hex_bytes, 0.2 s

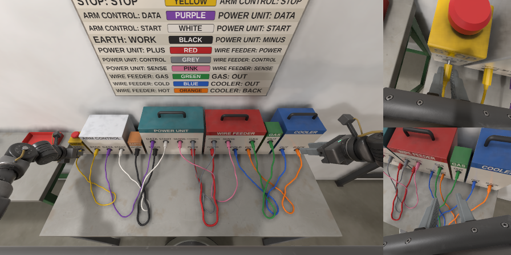R 412 505 310, -28 82 51, 88 0 47, 34. L -588 761 435, 0 88 48, 100 0 0, 15. Base. Head 0 51. Camera 820, 0 78 62, 100 0 0

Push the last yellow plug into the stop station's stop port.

800800800800800800AFB800800800800800800FE7800800800800800
